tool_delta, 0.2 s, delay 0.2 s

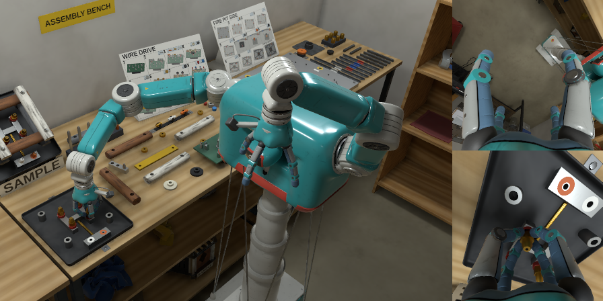R -391 1194 1149, 0 100 0, -86 0 -52, 17, tips 0 -16 123, 14 0 124, 0 14 123, -15 0 123. L 133 664 802, 0 100 0, -73 0 69, 126, tips 0 73 123, 73 0 123, 0 -73 123, -73 0 123. Base. Camera 1240, 4 62 79, 100 -6 0

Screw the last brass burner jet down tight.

R500500500500500542483t500522487i470500478m500469478r529500479
